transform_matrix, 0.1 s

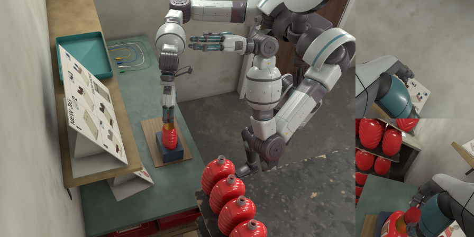R 737 -27 1073, -1 0 -100, 59 81 -1, 33, tips 22 32 153, 34 85 154, 9 85 154. L 634 24 1492, 61 -78 -14, -77 -54 -35, 119, tips 21 14 152, 30 -130 154, 6 -130 154. Base. Camera 1239 911 2188, -34 -59 -73, -88 48 3
right matrix: -0.806 0.592 -0.009 0.737 0.592 0.806 0.000 -0.027 0.007 -0.005 -1.000 1.073; gripper: 0.033; thumb: 0.022 0.032 0.153; index: 0.034 0.085 0.154; middle: 0.009 0.085 0.154
left matrix: -0.193 -0.766 0.613 0.634 -0.322 -0.541 -0.777 0.024 0.927 -0.347 -0.142 1.492; gripper: 0.119; thumb: 0.021 0.014 0.152; index: 0.030 -0.130 0.154; middle: 0.006 -0.130 0.154
base: 0.000 0.000 0.000

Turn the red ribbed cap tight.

right matrix: -0.600 0.800 0.001 0.737 0.800 0.600 -0.001 -0.027 -0.001 0.000 -1.000 1.074; gripper: 0.018; thumb: 0.023 0.048 0.149; index: 0.033 0.077 0.152; middle: 0.008 0.078 0.152
left matrix: -0.193 -0.766 0.614 0.634 -0.322 -0.541 -0.777 0.024 0.927 -0.347 -0.142 1.492
